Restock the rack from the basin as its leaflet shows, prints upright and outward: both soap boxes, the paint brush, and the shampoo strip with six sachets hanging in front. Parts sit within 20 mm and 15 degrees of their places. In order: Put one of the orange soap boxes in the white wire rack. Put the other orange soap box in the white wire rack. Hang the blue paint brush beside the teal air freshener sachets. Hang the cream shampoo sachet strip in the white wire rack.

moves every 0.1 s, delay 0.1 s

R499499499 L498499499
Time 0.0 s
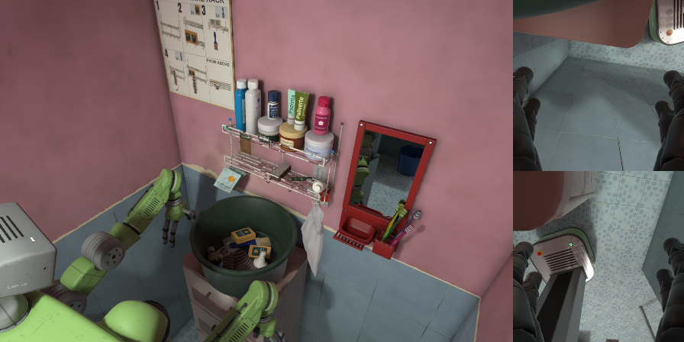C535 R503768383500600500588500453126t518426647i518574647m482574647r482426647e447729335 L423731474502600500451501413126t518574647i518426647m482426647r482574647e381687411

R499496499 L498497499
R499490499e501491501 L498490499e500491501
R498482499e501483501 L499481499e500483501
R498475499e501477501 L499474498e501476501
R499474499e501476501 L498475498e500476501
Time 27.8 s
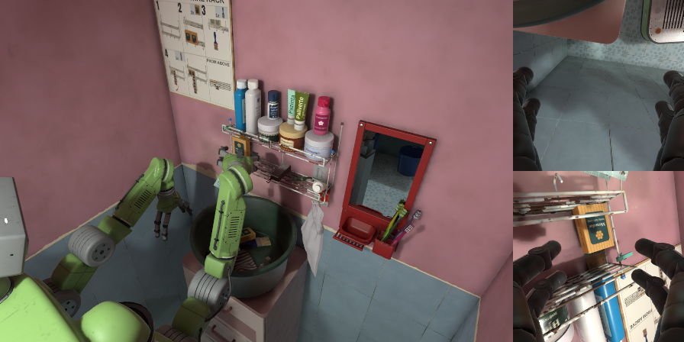C535 R485643474498528596402480504074t519455647i518545647m482545647r482455646e467690377 L420714468502600501451501413126t518574647i518426647m482426647r482574647e378676407

R495498489 B511500500
R496498490 B507500500
R496497492 B504500500
hold
hold
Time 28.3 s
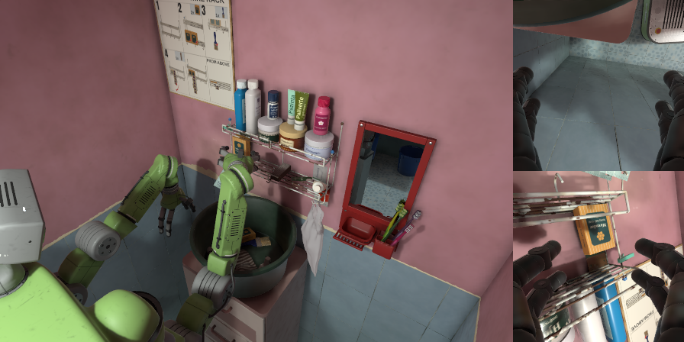C535 R485643474498528596402480504074t519455647i518545647m482545647r482455646e468692380 L422714472502600501451502413126t518574647i518426647m482426647r482574647e380676410

hold
hold
hold
R497507497496499497500t500495500i500505500m500505500r500495500
R494516493492499494500t500490500i500510500m500510500r500490500
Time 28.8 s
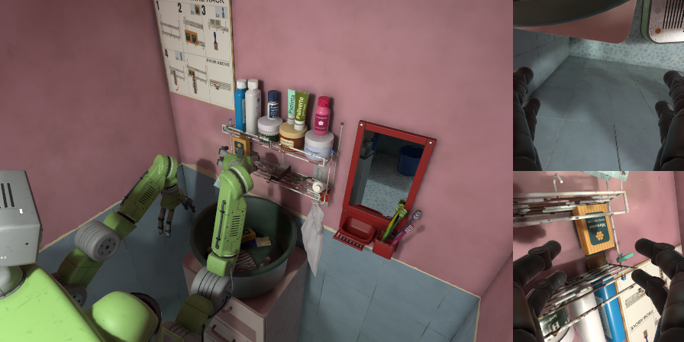C535 R485643474498529596402480504074t519455647i518545647m482545647r482455646e468692380 L422714472502600501451501413126t518574647i518426647m482426647r482574647e380676411

R490529488486498490500t500490500i500510500m500510500r500490500
R488539486481496487500
R489546487477494485500
R493549490476492484500
R497552495477490486500
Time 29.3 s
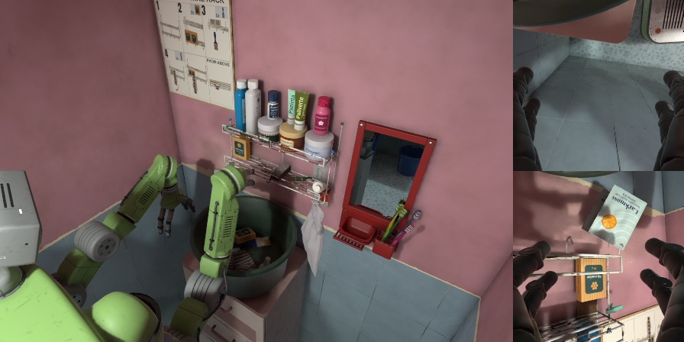C535 R480666468501560580400505498095t519444647i518555647m482555647r482445647e462692379 L422714472502600501451502413126t518574647i518426647m482426647r482574647e380676411

R501552500479488488500
R503551504480488490500
R506550506481488493500
R508549507483489495500
R509548507484490497500
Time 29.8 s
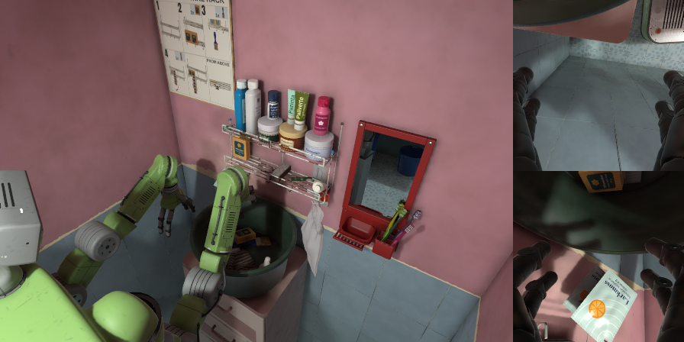C535 R482691469498583556405516474095t519444647i518556647m482555647r482444647e461693381 L422714472502600501451502413126t518574647i518426647m482426647r482574647e380676411

R510549507485492498500
R511548506485493499500
R510549505485494499500
R508547504486495499500
R505539502489496499500
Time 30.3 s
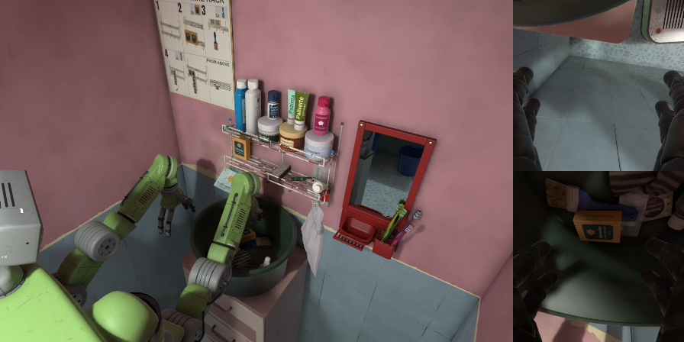C535 R487718472494595530410507457095t519444647i518556647m482555647r482444647e464691388 L422714472502600501451502413126t518574647i518426647m482426647r482574647e380676411

R503526500493497500500
R501512498497499500500
R500503497
hold
hold
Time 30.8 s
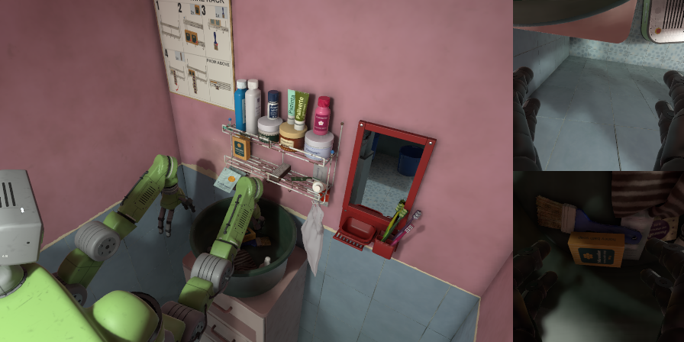C535 R489728473493598520412503453095t519444647i518556647m482555647r482444647e466691391 L422714472502600501451502413126t518574647i518426647m482426647r482574647e380676410

hold
hold
R500499500
R500499500
hold
hold
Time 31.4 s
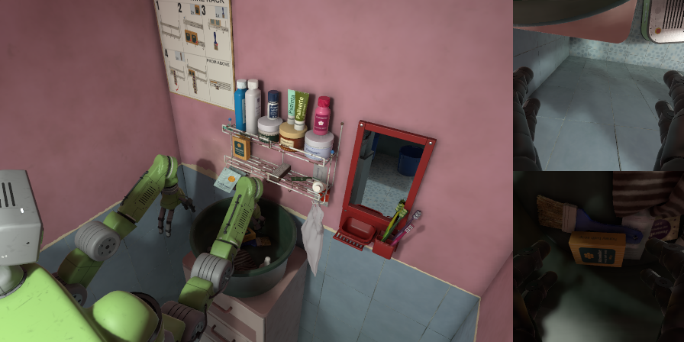C535 R489728473493598521411503454095t519444647i518556647m482555647r482444647e466690391 L422714472502600501451501413126t518574647i518426647m482426647r482574647e380676411

R497508503
R496517507499499499500
R495526510498499500500
R495529512498499500500
R496527509497499501500
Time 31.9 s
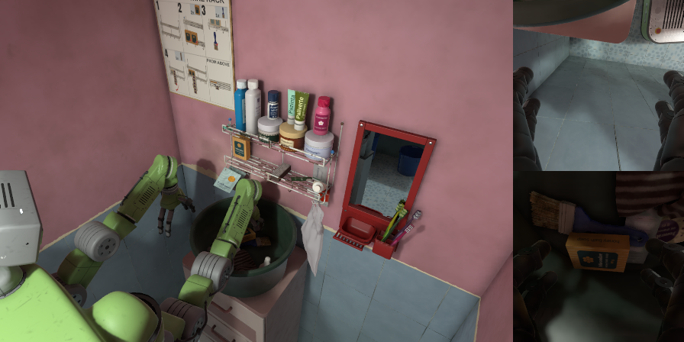C535 R488736477492598518412502453095t519444647i518556647m482555647r482444647e465690395 L422714472502600501451502413126t518574647i518426647m482426647r482574647e380676411

R497521504496500503500
R497514501497500503500
R498510499498500502500
hold
R499501497
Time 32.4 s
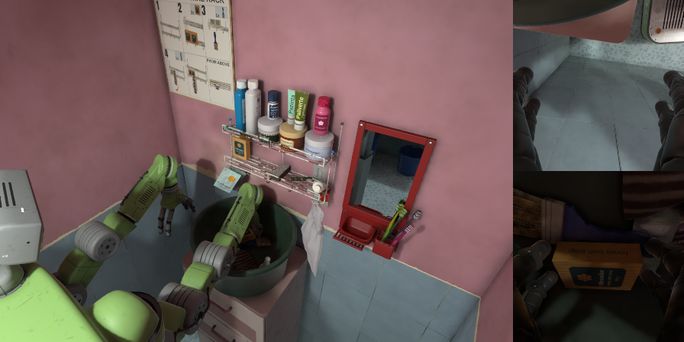C535 R487745479488599512412496452095t519444647i518556647m482555647r482444647e466685398 L422714472502600501451502413126t518574647i518426647m482426647r482574647e380676410

hold
hold
hold
hold
R498498497
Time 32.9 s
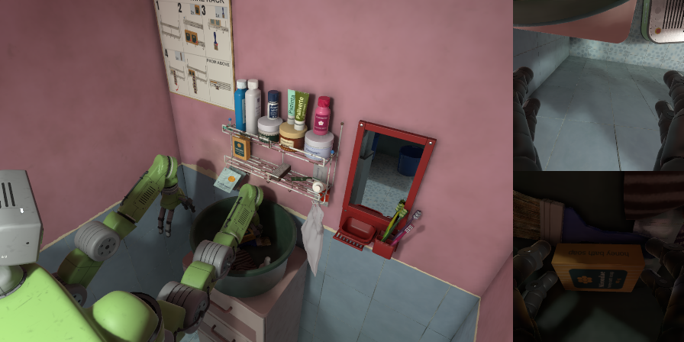C535 R487746479488599512412496452096t519444647i518556647m482555647r482444647e466685399 L422714472502600501451501413126t518574647i518426647m482426647r482574647e380676410

R498498496
R498498496499500500500
R499499496
R499499497500500500500
R499499497
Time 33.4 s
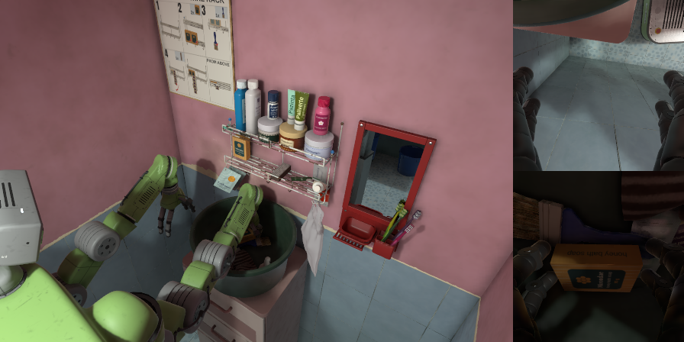C535 R487746479488599511412495452096t519444647i518556647m482555647r482444647e466684399 L422714472502600501451502413126t518574647i518426647m482426647r482574647e380676410

Rt500508500i500495500m500495500r500506500
Rt500512500i500490500m500489500r500511500
Rt500511500i500489500m500489500r500511500
Rt500501500i500497500m500496500r500505500
Rt500505500i500490500m500486500r500514500
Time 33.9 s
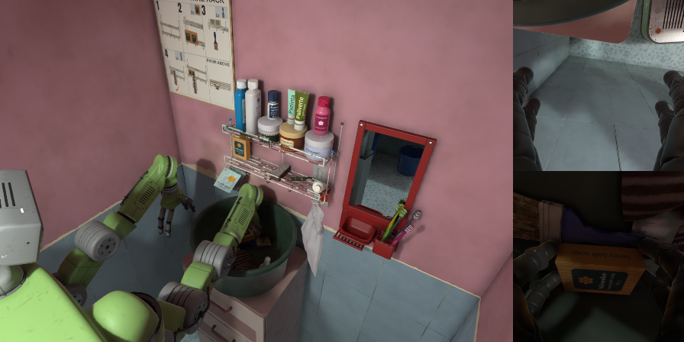C535 R487746479488599512412495452078t519454647i518548647m482550647r482450646e466685398 L422714472502600501451501413126t518574647i518426647m482426647r482574647e380676410

Rt500512499i500481498m500475498r500524498
Rt500514499i500479498m500473498r500527498
Rm500472498
Rt500507500i500497501m500475499r500520499
Rt500502500i500508502m500481500r500512500
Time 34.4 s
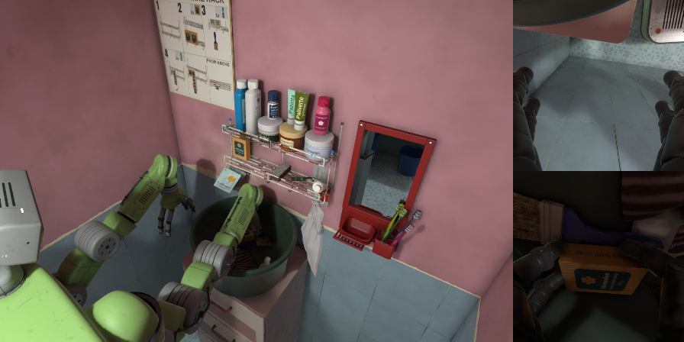C535 R487746479488599512412495452053t519458647i518527645m482552647r482455647e466685398 L422714472502600501451501413126t518574647i518426647m482426647r482574647e380676410

Rt500498500i500514502m500486500r500507500
R499496497t500495500i500518501m500491500r500503500
R499492496t500495500i500514500m500494500r500501500
R502488491499502499500t500498500i500506500m500490500r500504500
R506485483498505498500t500506500i500494500m500484500r500514500e501510494
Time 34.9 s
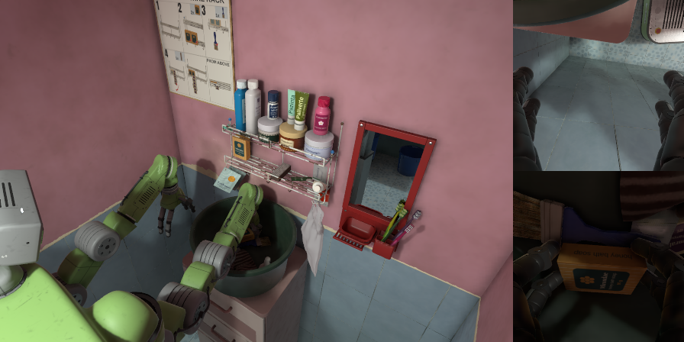C535 R487744478488599512412495452075t519453647i518544647m482551647r482451647e466685398 L422714472502600501451501413126t518574647i518426647m482426647r482574647e380676410

R512486473496509497500t500513499i500482498m500475498r500524498
R519490462494513496500t500514499i500481498m500473498r500526498
R527493460493515495500m500472498r500525497
R535495466492515494500t499506499i500501500m500478499r500518498
R536498476493513495500t499501500i500510501m500483500r500512499
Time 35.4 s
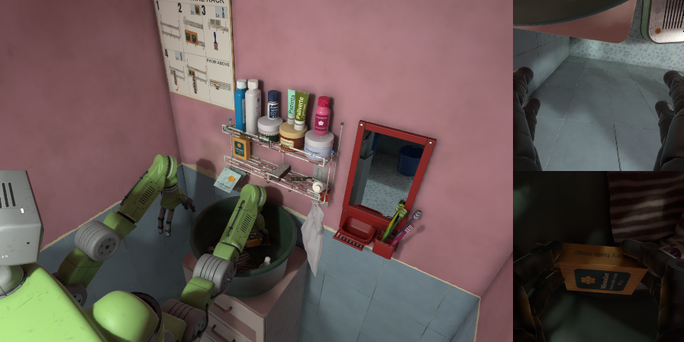C535 R495739465496600506405498469055t519458647i518529646m482552647r482454647e467693391 L422714472502600501451501413126t518574647i518426647m482426647r482574647e380676410

R530503485495510497500t500497500i500515501m500488500r500506500
R519508491496506498500t500495500i500516501m500491500r500503500
R508511495498503498500t500496500m500493500r500502500
R500510497t500502500i500499500m500487500r500509500
R498508498t500510500i500486499m500478500r500519499
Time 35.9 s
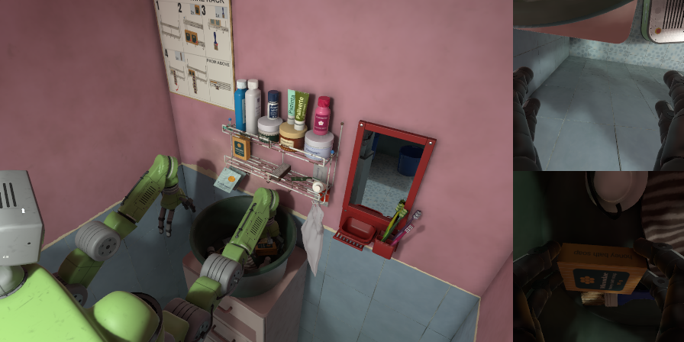C535 R509743457502600498401502484076t519453647i518545647m482551647r482451647e472692390 L422714472502600501451501413126t518574647i518426647m482426647r482574647e380676410

R498503498t500514499i500480498m500473498r500525498
Rm500472498r500525497
Rt500508499i500494499m500475498r500521498
Rt500502500i500507501m500481500r500513499
R499499499t500498500i500513502m500486500r500507500
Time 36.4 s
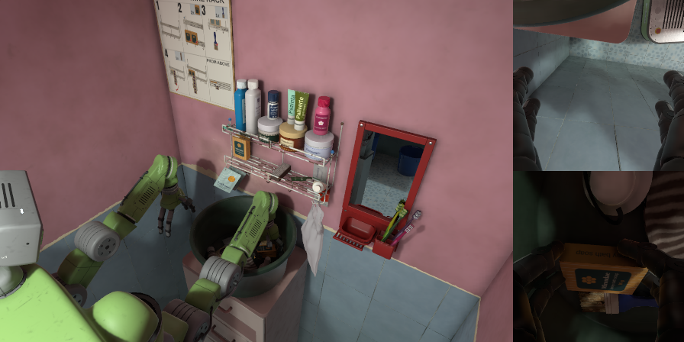C535 R509745457503600498401502484053t519458647i518527646m482553647r482455647e472693390 L422714472502600501451501413126t518574647i518426647m482426647r482574647e380676410

Rt500496500i500516502m500490501r500504500
Rt500495500i500513501m500492501r500502500
Rt500498500i500506500m500489500r500504500
Rt500505500i500494499m500484500r500514500
R498499499t500513499i500482498m500474498r500524498
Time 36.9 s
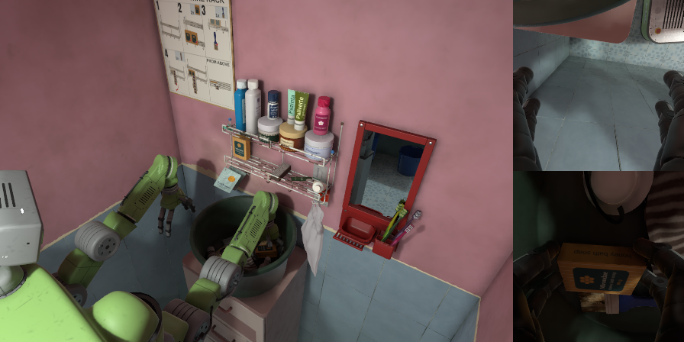C535 R509745457502600498401502484075t519453647i518544648m482551647r482451647e472692390 L422714472502600501451501413126t518574647i518426647m482426647r482574647e380676410

Rt500514499i500482498m500473498r500526498
Rt500511499m500472497r500525497
Rt499505500i500501501m500478499r500517499
Rt499500500i500511501m500484500r500510499
Rt500499500i500510501m500489500r500506500
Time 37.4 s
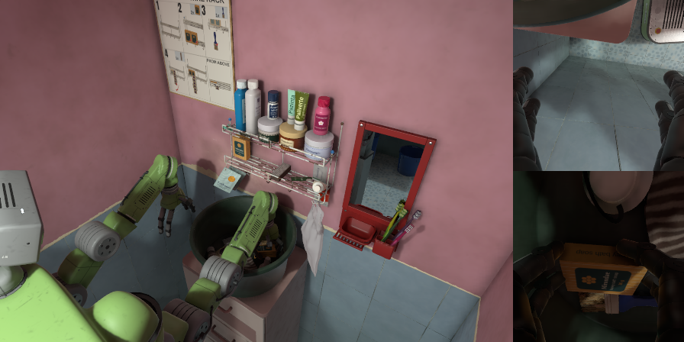C535 R509745457502600498401502484052t519458647i518526646m482552647r482455647e472692390 L422714472502600501451501413126t518574647i518426647m482426647r482574647e380676410

Ri500499499m500496500r500502500
Ri500492499m500501500r500501500
Ri500493499m500501500r500500501
Rt500499500i500498500m500502500r500499500
Rt500498500i500501500m500502500r500498500
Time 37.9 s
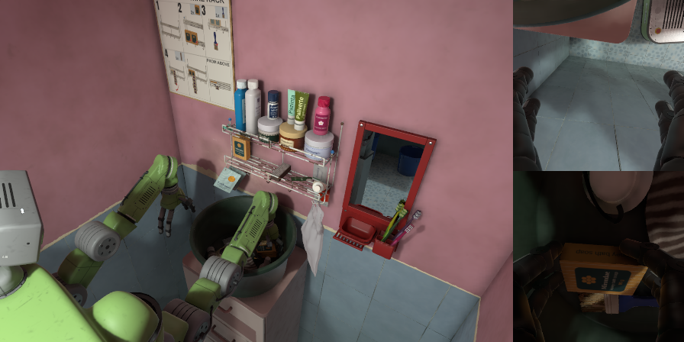C535 R509745457502600498401502484056t519456647i518528646m482554647r482453647e472692390 L422714472502600501451501413126t518574647i518426647m482426647r482574647e380676410

Rt500494500i500507500m500505500r500495500
Rt500489500i500519501m500511500r500489500
Rt500488500i500526501m500512500r500488500
Ri500523500m500507500r500493499
Rm500501500r500498499
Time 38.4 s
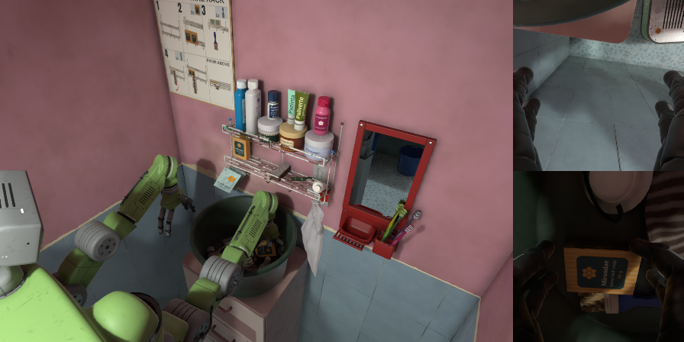C535 R508745457502600498401502484082t519446647i518544647m482564647r482443648e472692390 L422714472502600501451501413126t518574647i518426647m482426647r482574647e380676410

Rm500497500r500501499
Rm500496500
Rm500496500r500501500
Rm500496500
Rm500496500
Rm500496500
R499499498
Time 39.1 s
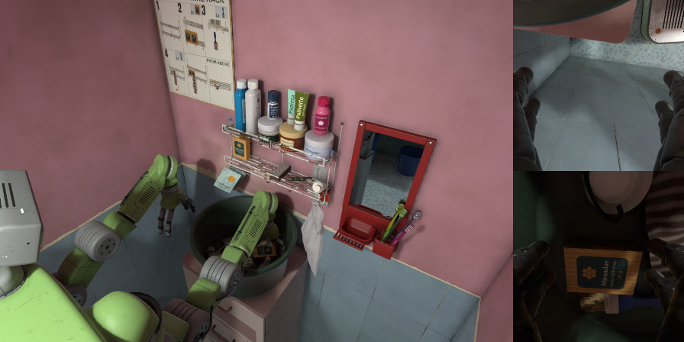C535 R508745457502600498401502484099t519442647i518558646m482559647r482442647e472692390 L422714472502600501451501413126t518574647i518426647m482426647r482574647e380676410

R499499497
R500499495
R500498494
R499496494
R499493495
R499491496
